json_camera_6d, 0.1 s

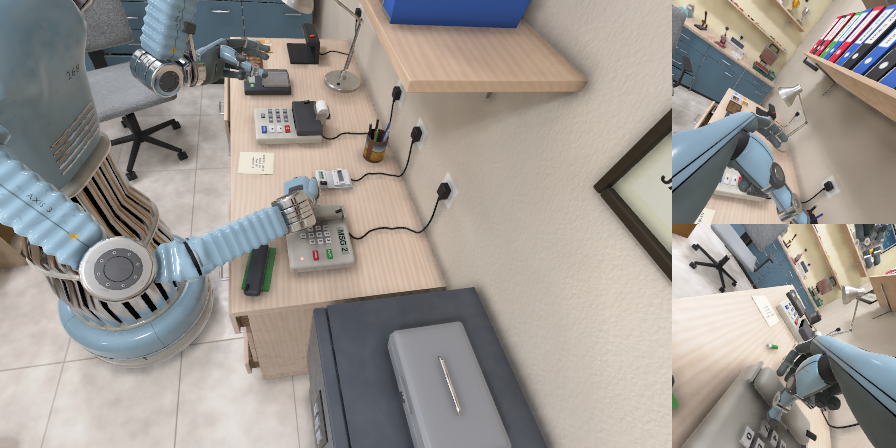R -83 -36 898, 23 57 79, -19 -77 61, 58, tips 16 52 128, 25 126 127, 6 126 127, -9 63 71, -21 61 63. L -170 -373 802, 94 15 30, 11 69 -71, 108, tips 16 -22 127, 26 -155 127, 7 -155 127, -11 -65 80, -21 -61 79. Camera 759, 11 -60 -79
{"right": {"position": [-0.083, -0.036, 0.898], "rotation": [-0.956, 0.284, 0.069, -0.185, -0.772, 0.608], "gripper": 0.058, "thumb": [0.016, 0.052, 0.128], "index": [0.025, 0.126, 0.127], "middle": [0.006, 0.126, 0.127], "ring": [-0.009, 0.063, 0.071], "little": [-0.021, 0.061, 0.063]}, "left": {"position": [-0.170, -0.373, 0.802], "rotation": [0.316, -0.705, -0.634, 0.112, 0.692, -0.713], "gripper": 0.108, "thumb": [0.016, -0.022, 0.127], "index": [0.026, -0.155, 0.127], "middle": [0.007, -0.155, 0.127], "ring": [-0.011, -0.065, 0.080], "little": [-0.021, -0.061, 0.079]}}

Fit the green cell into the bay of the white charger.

{"right": {"position": [-0.083, -0.036, 0.898], "rotation": [-0.956, 0.284, 0.070, -0.185, -0.773, 0.607], "gripper": 0.058, "thumb": [0.016, 0.052, 0.128], "index": [0.025, 0.126, 0.127], "middle": [0.006, 0.126, 0.127], "ring": [-0.010, 0.063, 0.071], "little": [-0.020, 0.061, 0.062]}, "left": {"position": [-0.170, -0.374, 0.802], "rotation": [0.316, -0.705, -0.635, 0.112, 0.692, -0.713], "gripper": 0.108, "thumb": [0.016, -0.023, 0.126], "index": [0.026, -0.155, 0.127], "middle": [0.007, -0.155, 0.127], "ring": [-0.010, -0.063, 0.073], "little": [-0.020, -0.061, 0.067]}}
